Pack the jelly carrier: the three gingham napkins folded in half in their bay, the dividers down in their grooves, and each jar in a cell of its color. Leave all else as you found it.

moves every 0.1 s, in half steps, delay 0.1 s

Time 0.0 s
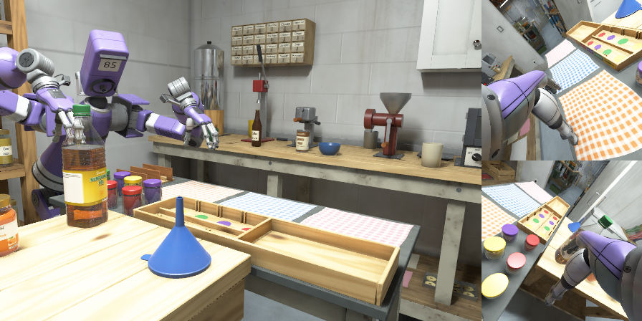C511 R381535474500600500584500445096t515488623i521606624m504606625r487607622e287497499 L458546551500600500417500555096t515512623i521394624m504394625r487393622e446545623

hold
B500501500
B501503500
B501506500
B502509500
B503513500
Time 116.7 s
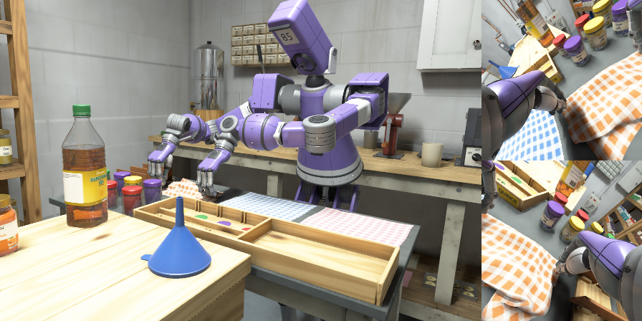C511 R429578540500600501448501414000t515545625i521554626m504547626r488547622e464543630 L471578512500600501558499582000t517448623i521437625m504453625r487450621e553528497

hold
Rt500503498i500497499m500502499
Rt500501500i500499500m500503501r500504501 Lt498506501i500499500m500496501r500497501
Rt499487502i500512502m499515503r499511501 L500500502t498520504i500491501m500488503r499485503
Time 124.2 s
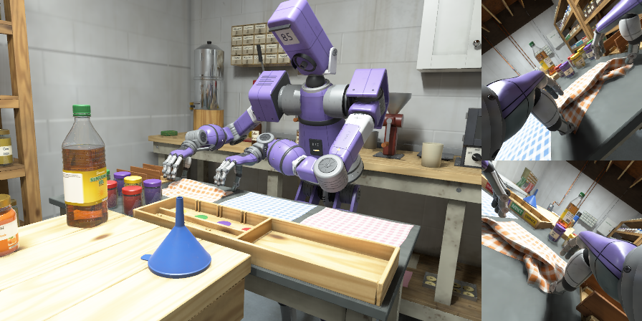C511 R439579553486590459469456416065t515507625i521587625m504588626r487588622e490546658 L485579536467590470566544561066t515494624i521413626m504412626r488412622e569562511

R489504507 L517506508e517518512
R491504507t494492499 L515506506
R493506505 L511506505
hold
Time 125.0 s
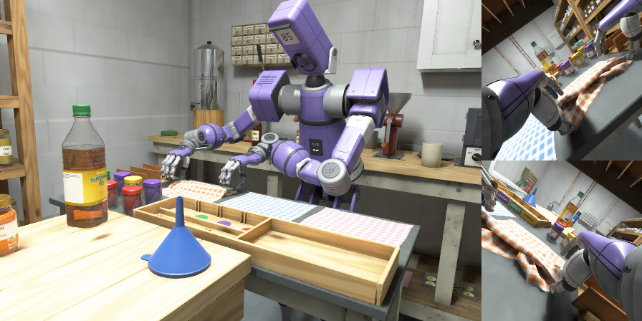C511 R438579554486590459469456415067t515506624i521587625m504588626r487588622e489545658 L489579537467590470566544561066t515493624i521413626m504412626r488412622e571564513

R498496502
R498488502
R504478500t498496500
R511470495t503504501
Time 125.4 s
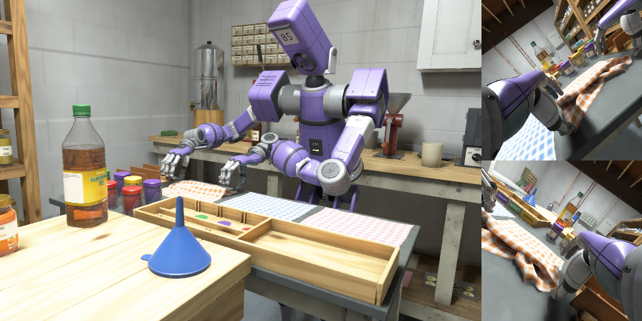C511 R438576555485590459470456415074t510499623i521587625m504588626r487588622e489544658 L488579537467590470566544561066t515494624i521413626m504412626r488412622e571564513

R525472489t505506501 Lt499510499
R536482482t504506501
R540498477
R537508476 Lt499509499
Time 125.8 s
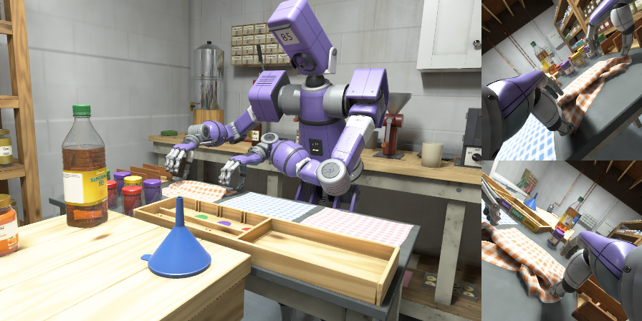C511 R444573552485590459470456415067t514505624i521587625m504588626r487588622e491547658 L488579537467590470566544561066t515494624i521413626m504412626r488412622e571564512

R522516485
R509518495 Lt499508499
R502520500
R500520500 Lt499507499
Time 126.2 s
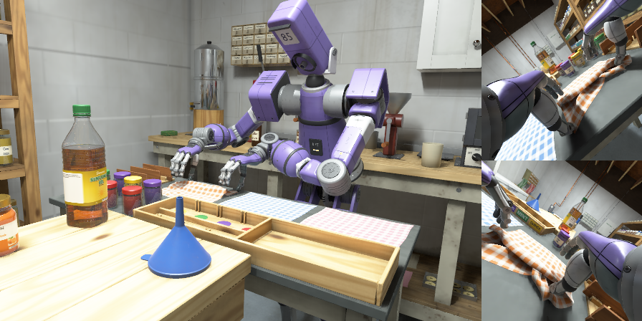C511 R447576550485590459470456415067t514506624i521587625m504588626r487588622e492549657 L489579537467590470566544561066t515494624i521413626m504412626r488412622e571564513

R500518500
R498514500 Lt499506499
Lt500506499
hold
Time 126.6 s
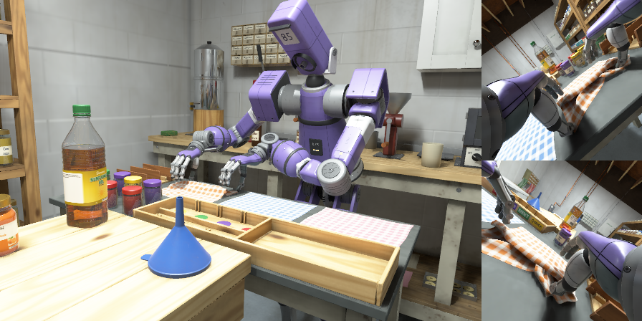C511 R447579550485590459470456415066t515506624i521587625m504588626r487588622e493550657 L489579537467590470566544561066t515493623i521413626m504412626r488412622e571564513

hold
R500506504
R499506508
R500504514 Lt499505500
R498504518
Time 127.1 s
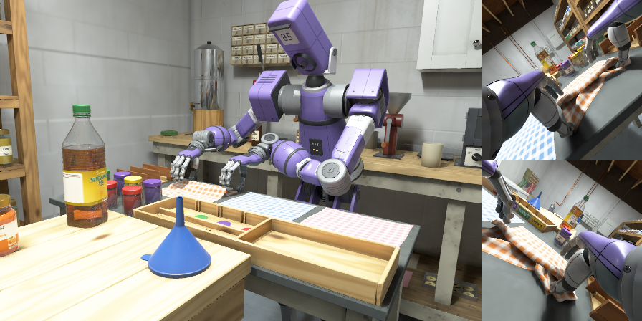C511 R447579551485590459470456415064t516509624i521587625m504588626r487588622e493549658 L489579537467590470566544561066t515494623i521413626m504412626r488412622e571564512

R498504520t499496500
R498502520t499495500
R498502520t499494500
R498502520t499493500
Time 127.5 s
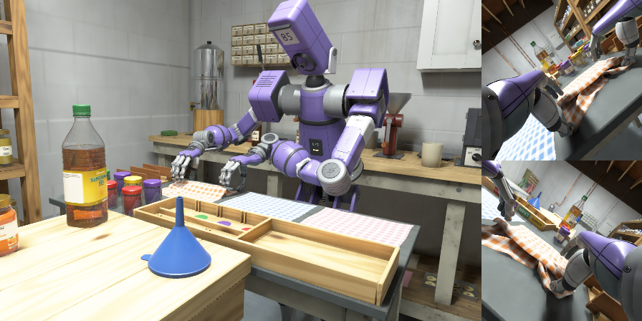C511 R447579555485590459470456415063t516510625i521587625m504588626r487588622e495546661 L489579537467590470566544561066t515493623i521413626m504412626r488412622e571564512

R498504520t499493500
R496504521t498492499
R494504521t498491499
R494504521
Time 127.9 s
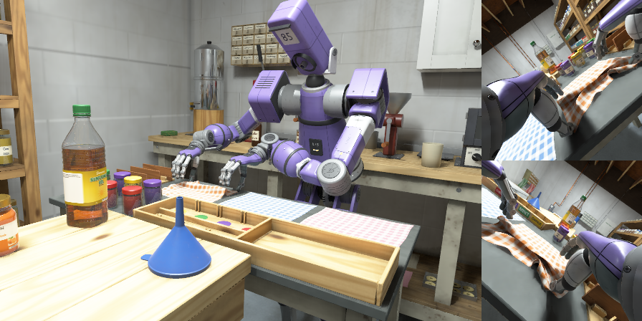C511 R446579558485590458470456416063t516509625i521587625m504588626r487588622e496543663 L489579537467590470566544561066t515493623i521413626m504412626r488412622e571564512

R494504521t497490499
R494504521
R494504521t497490499
R494504519
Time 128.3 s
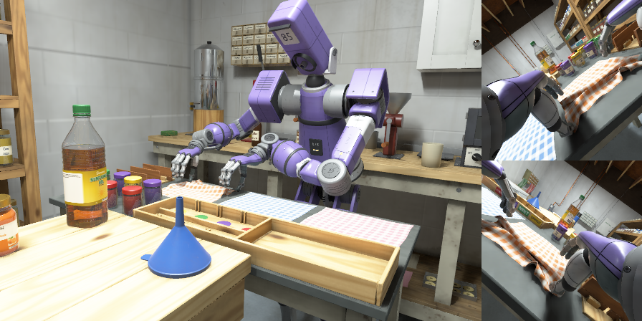C511 R445579562485590458470456416065t516507624i521587625m504588626r487588622e497540666 L489579537467590470566544561066t515493623i521413626m504412626r488412622e571564512

R494504517t496491499
R493504513t496491499 Lt499504500
hold
hold
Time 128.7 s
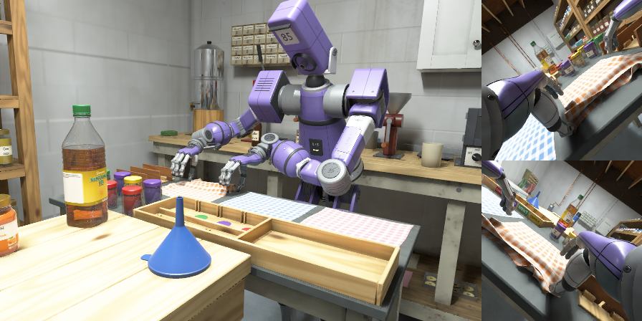C511 R444579565485590458470456416067t516506624i521587625m504588626r487588622e498539666 L489579537467590470566544561065t515493623i521413626m504412626r488412622e571564513

Rt495491499
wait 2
R500506504t495492499 L502502502
R503506508t494493499 L506502501
R505506509 L510502503t499503500
R505504511t495493499 L512504503
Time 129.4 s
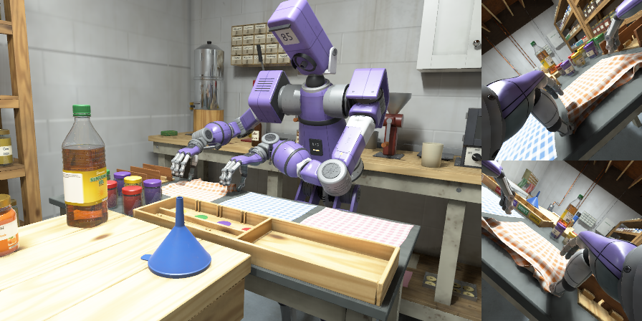C511 R445579565485590459469456416065t514507624i521587625m504588626r487588622e499539667 L490579537467590470566544561065t515493623i521413626m504412626r488412622e572565512

R505504511 L514504502
R505504511 L514502502
R505504509t498493499 L512502503
R505504507t499493499 L508502501t499503500
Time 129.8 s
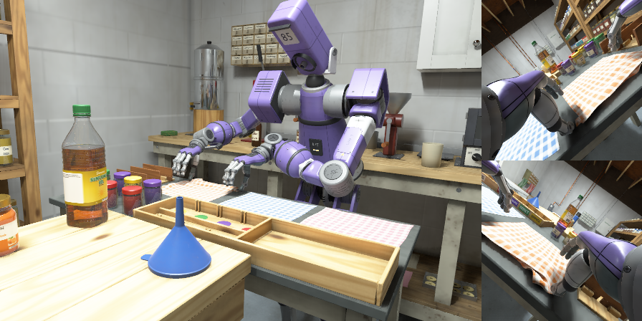C511 R446579567485590459470456415066t512507624i521587625m504588626r487588622e501539668 L492579538467590470566544561065t516492623i521413626m504412626r488412622e573565512

Rt501494499
L502502500t498504500
Rt503494500 Lt498504500
Rt503495500
Rt504496500
R500496502 L500496500t497504500
R502488500t504497500 L500486500
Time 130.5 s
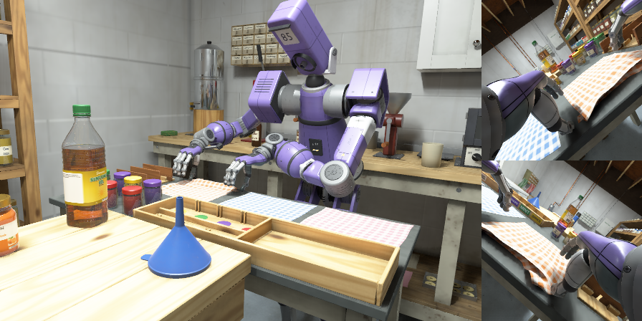C511 R446579568485590459470456415066t513507623i521587625m504588626r487588622e501539668 L493579538468590470566544561064t516492624i521413626m504412626r488412622e573565512

R499470492506502497500t503498500 L491468495504498496500
R496456484511504495500t500501501 L483456490509496491500t500500501e466480500
R489458473519506492500t499502501 L473460479516494484500t501499501e457468493
R482472464525508489500 L466472468520494480500e456460485
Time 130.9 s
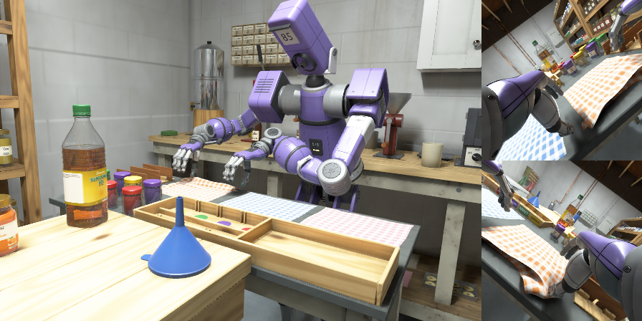C511 R446572566487592464467462414069t516504624i521587625m504588626r487588622e495536667 L491573537472592473567539564068t514495624i521413626m504412626r488412622e568562511

R473488457529508489500 L461488462522494477500t501499500e464458482
R468502453529508489500 L463500460522492477500e469458479
R464512448531506486500 L463510456524492479500e475454473
R462520448529506487500 L463520454524494479500e480454470
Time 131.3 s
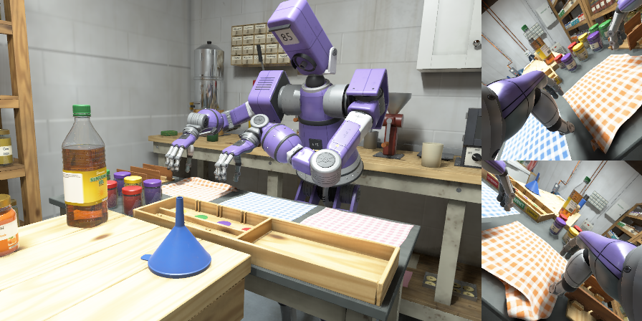C511 R440571558493598484460483410067t515506624i521587625m504588626r487588622e474527656 L484571529489599487568517572066t515494624i521413626m504412626r488412622e561553507

R465520456523506491500 L469522459520496484500e485458472
R474518469515504494500 L480518470513496488500e492468479
R486512483508502497500 L490512483e496482486
L497504494502500500500
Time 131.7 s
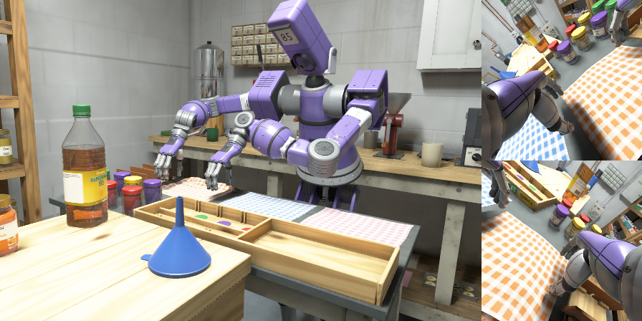C511 R434575550500600500457500410067t515506624i521587625m504588626r487588622e460511643 L479575522500600499566501575066t515494624i521413626m504412626r488412622e559546503

R500502502500500500500
hold
hold
R493508493502500500500 L487508495502500498500e494486497
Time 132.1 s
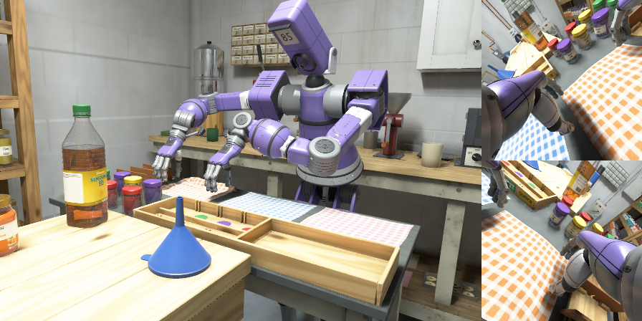C511 R434575550500600500456500410067t515506624i521587625m504588626r487588622e460511643 L479575522500600500566500575066t515494624i521413626m504412626r488412622e559546502

R488514485504500500500 L479514490504500496500e487474493
R486520481506500497500 L472520487506500495500e483470492
R486524483507500495500 L477524489506500495500e485474494
R491524491 L485522494504500498500e491482495
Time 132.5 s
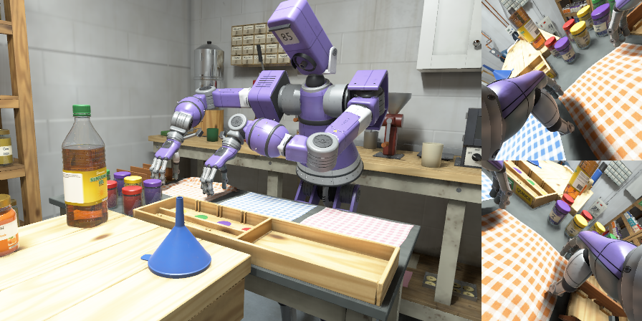C511 R432579547501600503457503410067t515506624i521587625m504588626r487588622e456502635 L475579520503600503566496575066t515494624i521413626m504412626r488412622e556541501

R498520496 L494520499e497488494
R502516502 L500516500e501492494
R500510500 L500508500e499490494
L500504500
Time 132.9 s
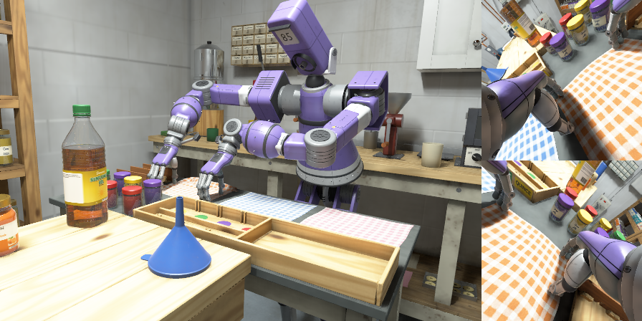C511 R431582547502600505457505410067t515506624i521587625m504588626r487588622e454500632 L474582520503600504566495575066t515494624i521413626m504412626r488412622e555538500

hold
hold
R500502498 L500502496e500494496
R497502492m499501500 L499502492m501500500e499486492
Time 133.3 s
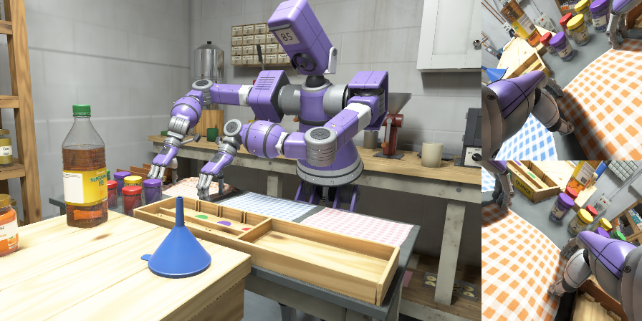C511 R431583546502600504457505410067t515506624i521587625m504587625r487588622e454500632 L474582519503600503566495575066t515494624i521413626m504413625r488412622e555538500

R495502489 L496502486e499484490
R494500485 L496502482e501484490
R494500483m500503500 L496502478m500498500
R496500480 L496502478m499497500
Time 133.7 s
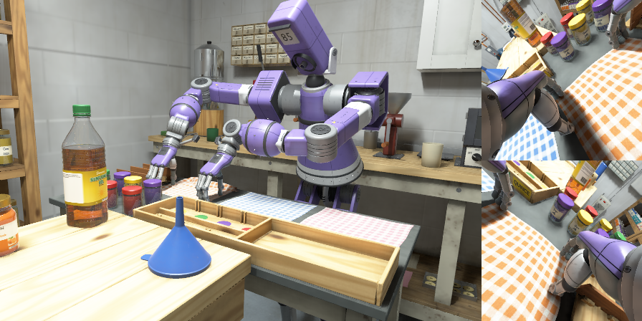C511 R430583544502600505457505410067t515506624i521587625m503587625r487588622e453497628 L473582516503600503566495575065t515494624i521413626m505414625r488412622e555534498

R496502480 L494502483i500499500
R496500480 L494502483i499498500
R494500483 L496502480i499496499m499500500
R494500483 L496502478m500501500
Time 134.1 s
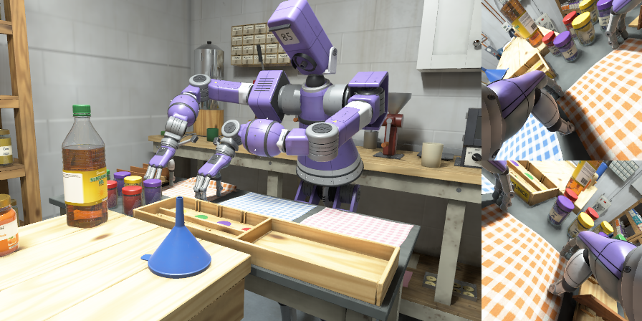C511 R429583540502600505457505410067t515506624i521587625m504588625r487588622e452495622 L472582513503600504566495575066t515494624i521415626m504412625r488412622e556534497

R494502483m500499500 L496502480i499495499
R494500483 L494500483i500496500
R494500483 L494500483i500500501
R494500483 L494500481
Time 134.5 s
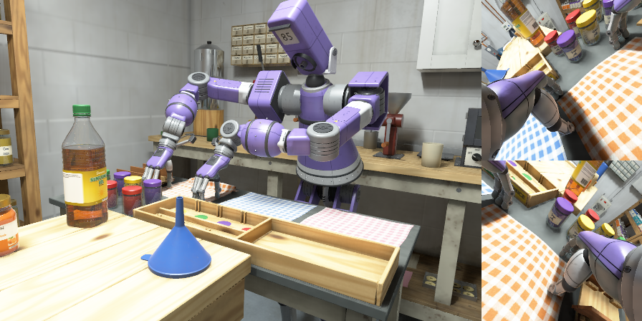C511 R428583536502600505457505410067t515506624i521587625m504587625r487588622e451493618 L471583509503600504566495575067t515494624i521410625m504413625r488412622e556534497

R496500482 L496500482i500502500m500498500
R494500485 L496500482
R497500488 L496500486i501501500m500499500
R497500492 L497500490
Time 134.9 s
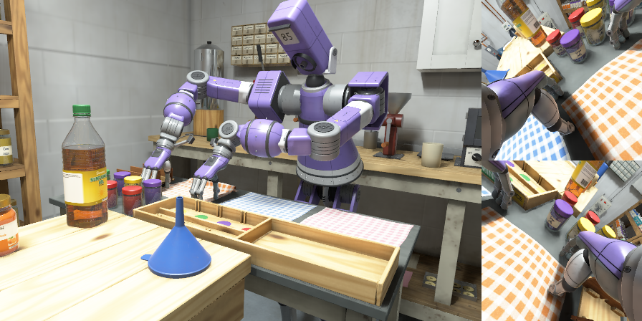C511 R427583533502600505457505410067t515506624i521587625m504587625r487588622e450492614 L470583505503600504566495575067t515494624i521412625m504412625r488412622e557533496

R497500494
hold
hold
hold
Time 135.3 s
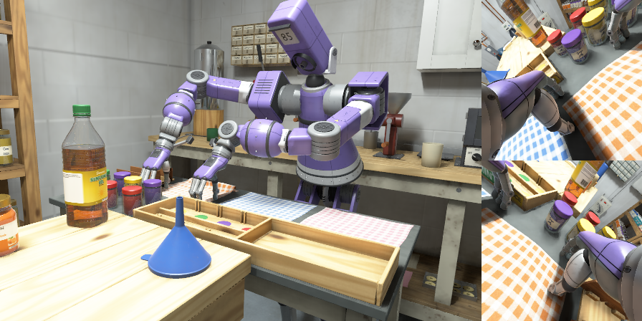C511 R427583532502600505457505410067t515506624i521587625m504587625r487588622e450492613 L470583505503600504566495575066t515494624i522413626m504412625r488412622e557533496

R505484506 L502484504e497478490
R507470507 L505470507e496462484
R505474506 L505474506e497468488
hold
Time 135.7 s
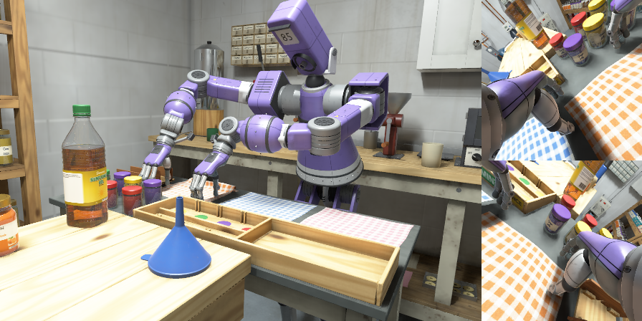C511 R428578533502600504457505410067t515506624i521587625m504587625r487588622e451491616 L471578506503600503566496575066t515494624i522413626m504412625r488412622e556528494

hold
hold
R508496515t500498500i500503500m500503500r500502500 L504494518t500503500i499497500m500498500r500497500
R516490530498502502500t500494500i500506500m500506500r500506500 L508490535498498502500t500506500i499493500m500494500r500494500
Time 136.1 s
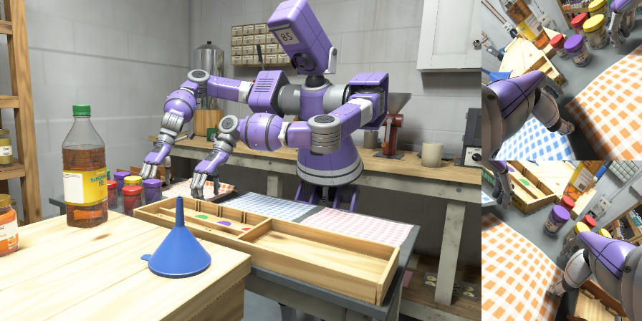C511 R428578534502600505457505410067t515505624i521588625m504588625r487588622e451491618 L471578507503600504566495575067t515494624i521413626m504412625r488411622e556528494

R525488545496506502500m500506500 L512488551496494502500
R530490555496508502500 L515492561496494502500i500496500
R533494559496508500500 L519494564498494502500
R533498557498506500500 L523500562498492500500e486506518
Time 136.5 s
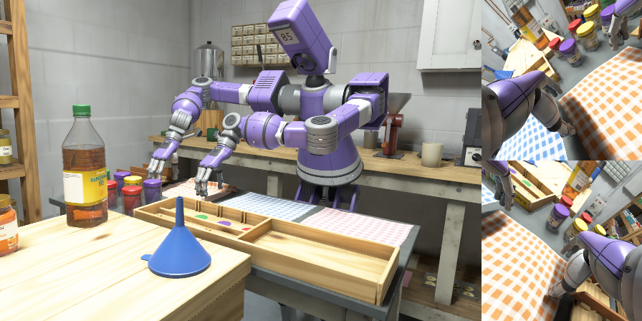C511 R434576545500600502452502412078t515500624i521593625m504593625r487594622e456501635 L474576518501600502563498578078t515500624i521406626m504406625r487406622e554530497

R532502555498506500500 L527508559498492500500e486508518
R530504553500506500500e556598570 L526516555498494500500
R523506542500506500500e543562545 L521518544500494500500
R513506525500504502500 L513520525500494500500
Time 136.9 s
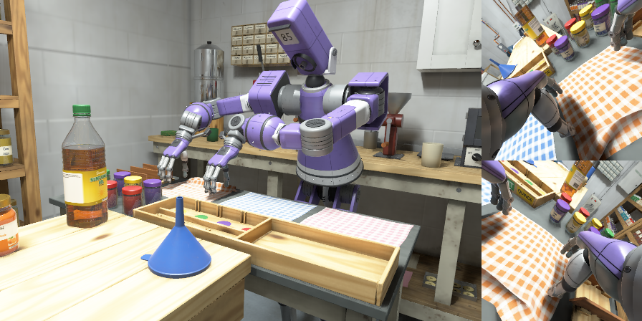C511 R440577555500600500449500414079t515500624i521593625m504594625r487594622e466520649 L479579529500600501559499581078t515500624i521406626m504406625r487406622e552532500

R505506509 L505522509
R500504502 L500520502
L500516500
L500512500
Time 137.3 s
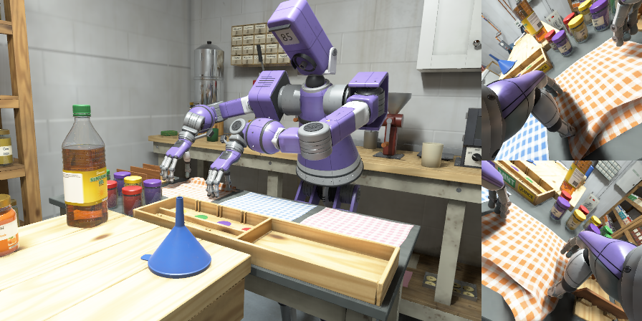C511 R440578556499600500448500415079t515500624i521593625m504594625r487594622e467522651 L479583531500600501558499582078t515500624i521406626m504406625r487406622e552534502

hold
hold
hold
R500502500 L504502498m500500501
L506502495
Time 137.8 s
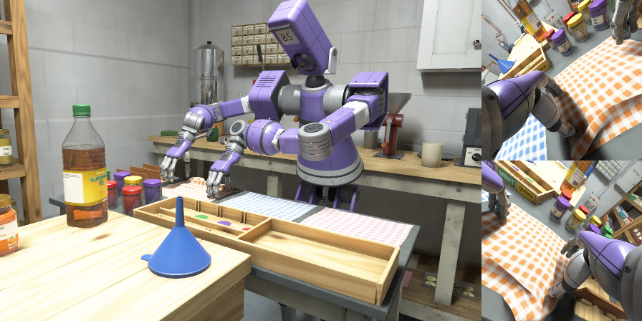C511 R440577556500600500448500415079t515500624i521593625m504594625r487594622e467522651 L479583531500600500558500582078t515500624i521406626m504406625r487406622e552535502

L509504493
R500502500 L513504490
L515504490
R500504498 L515504490
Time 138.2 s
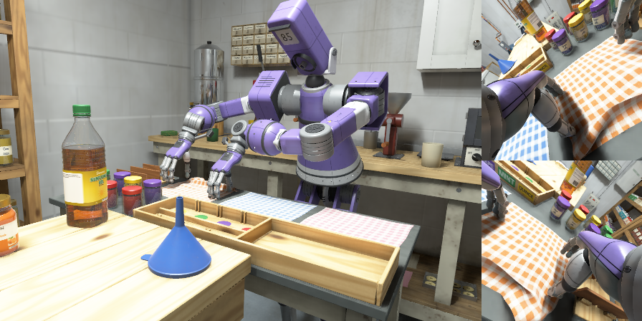C511 R440578557500600500448500415079t515500624i521593625m504594625r487594622e467522651 L481583530500600500558500581079t515500624i521406626m505406625r487406622e554535500

L515504490
R500502500 L513504488m498500500
L511504491
L509504493m498500500
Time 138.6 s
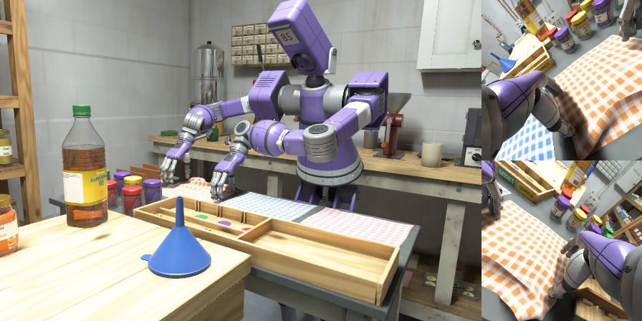C511 R440578557500600500448500415079t515500624i521593625m504594625r487594622e467522651 L483583528499600500558500581079t515500624i521406626m505406625r487406622e556535498

hold
Lm498501501
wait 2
R500502498 L502496498
R498504498 L502492498
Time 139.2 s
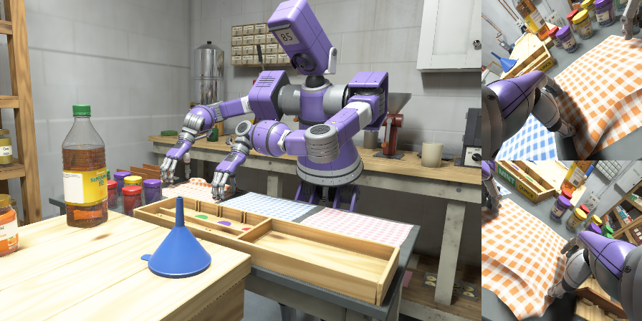C511 R440578557500600500448500415079t515500624i521593625m504594625r487594622e467522650 L484583528500600500558500581079t515500624i521406626m504406626r487406622e556535498

R492506497 L494490499
R487508495 L488492497m501500499
R485510494 L483496496
R489510495 L485500494
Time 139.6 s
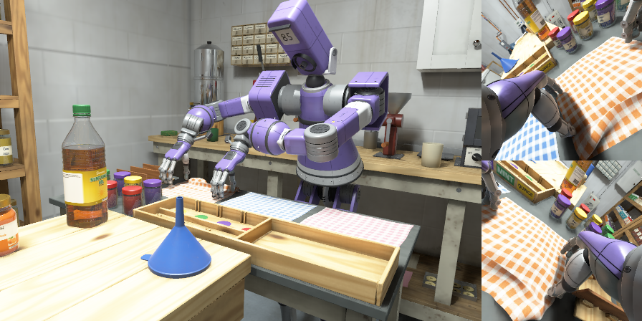C511 R438580556500600500448500415079t515500624i521593625m504594625r487594622e466520649 L483581527500600501558499582078t515500624i521406626m503407626r487406622e555534498

R494512497 L491504495
R498514498 L496508496
R500512500 L500510500
R500510500 L500510500
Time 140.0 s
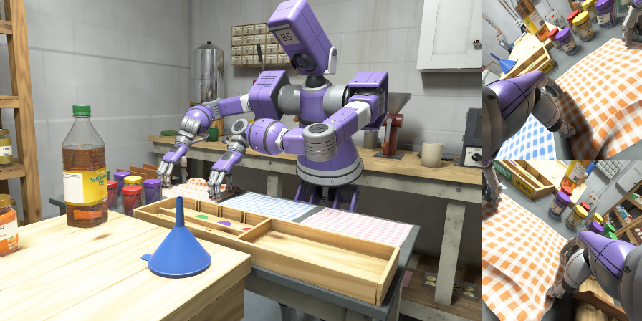C511 R437582555500600501448500415079t515500624i521593625m504594625r487594622e464519648 L481582526500600501558499582078t515500624i521406626m504407625r487406622e555535499

hold
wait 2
Lm501499501
Rt500503500i500495500m500497500r500498500 Lt500497500i500502500m500503501r500502500
R502502502t500509500i500490500m500491500r500492500 L502502502t500491500i500507500m500509501r500508500e500494498
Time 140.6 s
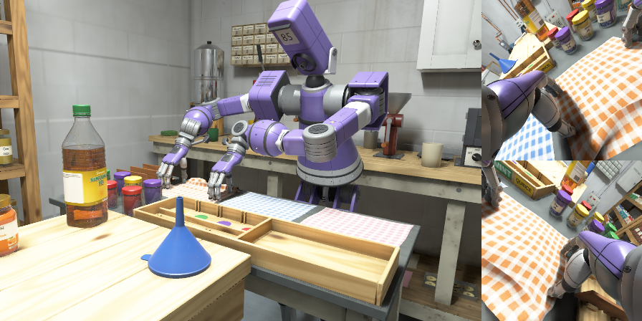C511 R437583555499600500448500415079t515500624i521593625m504593625r487594622e464518648 L481583526500600500558500582078t515500624i521406626m504407625r487406622e555535499

R502502504t500512500i500486500m500488500r500488500 L502504504t500488500i500511500m500512500r500512500
R503502506t500512500i500487500m500488500r500488500 L505504506t500488500i500511500m500512500r500512500
R503502508t500511500i500494500m500488500r500489500 L505504507t500489500i500511500m500499500r500511500
R505502507t500509500i500496500m500495500r500495500 L505504507t500497500i500501500m500501500r500502500
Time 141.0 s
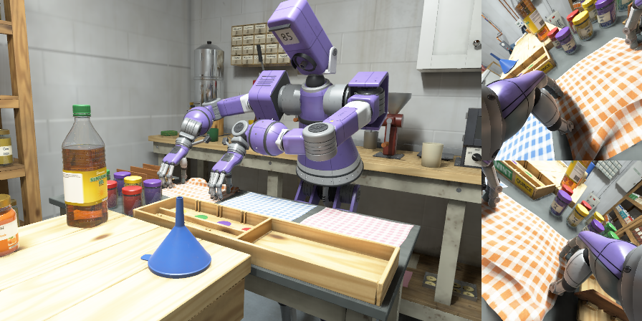C511 R438583556499600500448500415056t515509624i521578625m504583625r487581622e465520649 L481583527500600500558500582057t515488624i521418626m504414625r488418622e554534499

R503502506t500504500m500495500r500496500 L505504507t501490499i500504499m500505499r500501500
R503502506t500503500m500497500 L505504507t500499500i500504500m500507500r500502500
R503502506t500499500i500501500m501500500 L505504507t500499500m500512500
R503502506t500507499i499496500m500498500r500495500 L505502507t500499500i500502500m500501500r500502500
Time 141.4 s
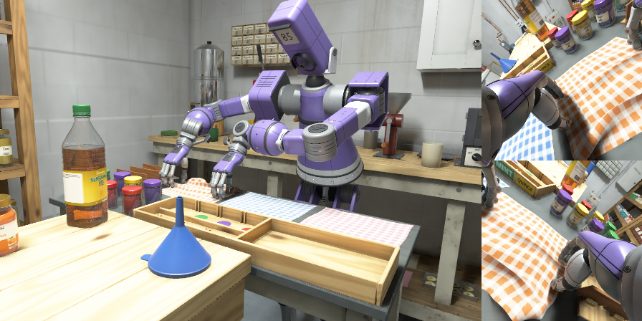C511 R438583557500600500448500415047t515515624i521576625m504577625r487576622e467521650 L482583528500600500558500582047t515481624i521422625m504414625r488422622e554535499

R503502506t501515498i499491499m500496499 L505502507t501489499i500507499m500502500r500501500
R505502506t501520496i499487498m500493499 L505504507t501481496i500512498m500502499r500501500
R505502506t501516497i500489498m500493499r500496500 L505502507t501481496i500512498m500505499
R503502506t500506499i500493499m500495500r500495500 L505502507t499509501i500496500m500509500
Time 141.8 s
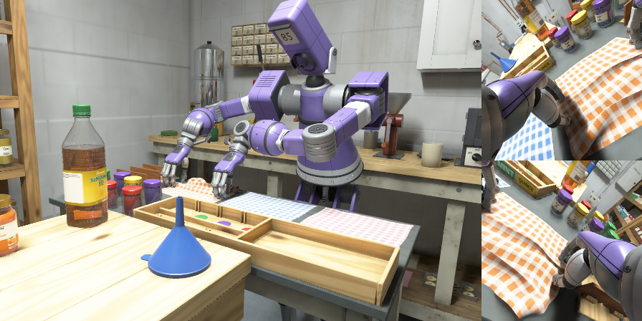C511 R439583558500600500448500415024t516531622i521568624m504573624r487572622e468523651 L483583529500600500558500582030t516469622i521430624m504416625r488424622e554535499

R503500506t499497502i500499501r500494500 L503502506t499516503i500492501m500509501
Rt499493502r500495500 L502502504500500500500m500508501
Rt499494502m500498501r500495500
Rm500498501 Lm501507499
